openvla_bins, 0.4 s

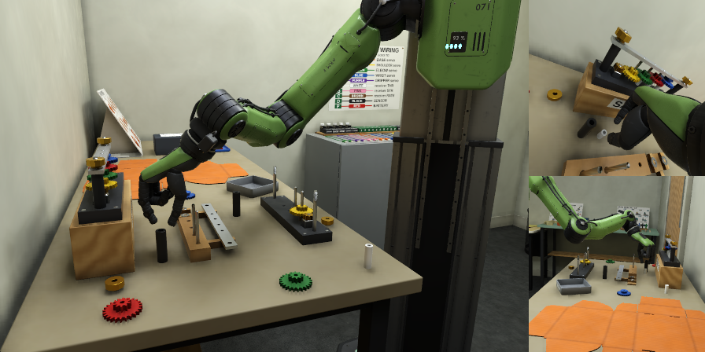R -187 77 708, -5 97 26, -99 -8 12, 10, tips 15 29 124, 15 65 125, 7 43 74, -10 40 66. Base. Camera 312, 0 -97 -24

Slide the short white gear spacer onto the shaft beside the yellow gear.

128 131 129 128 126 127 25 128 128 128 128 128 128 128 128 128 128 128 128 128 128 128
